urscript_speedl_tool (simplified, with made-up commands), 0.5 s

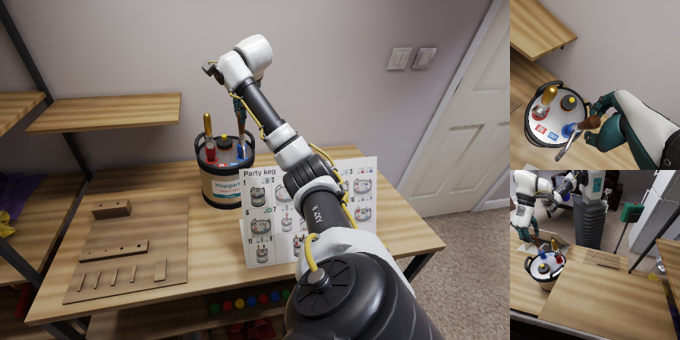R -34 350 694, 2 100 -2, -21 2 98, 31, tips 15 24 124, 24 70 126, 6 70 125, -10 41 62, -22 39 57. Base. Head -56 38. Camera 699, 1 63 78, 100 -2 0

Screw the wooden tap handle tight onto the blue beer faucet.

speedl(in_tool([-0.004, 0.001, 0.000, 0.00, 0.00, -1.56]), a=5)
rq_move(220)
set_thumb([0.000, 0.020, 0.000])
set_index([0.000, -0.012, 0.000])
set_middle([0.000, -0.022, 0.000])
set_ring([0.000, 0.000, 0.008])
set_little([0.002, -0.001, 0.005])
set_base([0.000, 0.000, 0.000])
set_head([0.00, 0.00])
